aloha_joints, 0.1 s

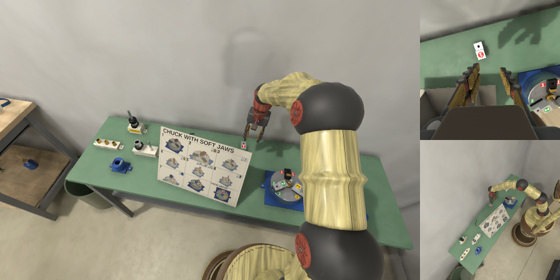R joints -11 24 29 78 0 49 20, 657 119 155, -1 0 -100, -17 -99 0, 48. Torso joints 320. Base. Camera 51 209 921, 57 12 -81, 21 -98 0
[-0.185, 0.418, 0.507, 1.362, 0.004, 0.856, 0.348, 0.36, 0.320, 0.000, 0.000, 0.000]

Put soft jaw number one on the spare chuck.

[-0.208, 0.545, 0.503, 1.263, 0.009, 0.820, 0.196, 0.36, 0.319, 0.000, 0.000, 0.000]
